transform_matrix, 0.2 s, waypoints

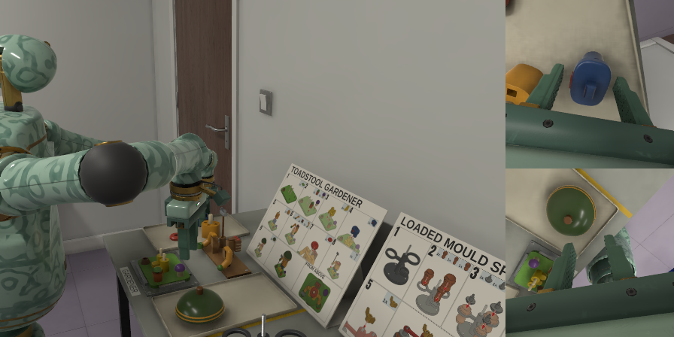R 410 -255 196, 0 1 -100, -57 -82 -1, 37. L 596 280 30, 1 -1 -100, 47 88 -1, 63. Base. Camera 194 -1164 654, 35 89 -29, 93 -37 1
right matrix: 0.821 -0.571 0.005 0.410 -0.571 -0.821 0.006 -0.255 0.000 -0.008 -1.000 0.196; gripper: 0.037
left matrix: -0.881 0.474 0.007 0.596 0.474 0.881 -0.010 0.280 -0.011 -0.006 -1.000 0.030; gripper: 0.063
base: 0.000 0.000 0.000

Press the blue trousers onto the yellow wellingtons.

right matrix: 0.821 -0.571 0.004 0.410 -0.571 -0.821 0.006 -0.255 0.000 -0.007 -1.000 0.196
left matrix: -0.881 0.473 0.008 0.596 0.473 0.881 -0.010 0.280 -0.011 -0.005 -1.000 0.031; gripper: 0.023
